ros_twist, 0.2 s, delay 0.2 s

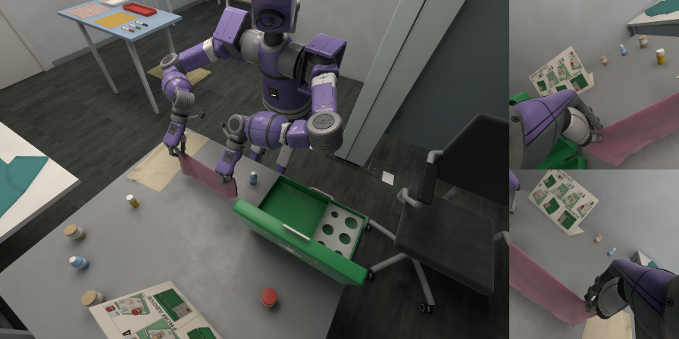R 491 -167 916, 0 0 -100, 99 11 0, 0, tips 15 35 125, 25 50 125, 5 51 125, -10 44 56. L 479 69 916, 1 0 -100, -99 -14 -1, 0, tips 14 -37 125, 24 -52 126, 6 -54 126, -10 -44 55. Base. Camera 846 453 1648, -51 -35 -79, -58 82 1

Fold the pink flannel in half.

right_twist: {linear: {x: 0.000, y: 0.000, z: 0.000}, angular: {x: 0.00, y: 0.00, z: 0.00}}
right_gripper: {position: 0.000}
right_thumb: {thumb_x: 0.000, thumb_y: 0.000, thumb_z: 0.000}
right_index: {index_x: 0.000, index_y: 0.000, index_z: 0.000}
right_middle: {middle_x: 0.000, middle_y: 0.000, middle_z: 0.000}
right_ring: {ring_x: 0.000, ring_y: 0.000, ring_z: 0.000}
left_twist: {linear: {x: 0.000, y: 0.000, z: 0.000}, angular: {x: 0.00, y: 0.00, z: 0.00}}
left_gripper: {position: 0.000}
left_thumb: {thumb_x: 0.000, thumb_y: 0.000, thumb_z: 0.000}
left_index: {index_x: 0.000, index_y: 0.000, index_z: 0.000}
left_middle: {middle_x: 0.000, middle_y: 0.000, middle_z: 0.000}
left_ring: {ring_x: 0.000, ring_y: 0.000, ring_z: 0.000}
cmd_vel: {linear: {x: 0.000, y: 0.000}, angular: {z: 0.00}}
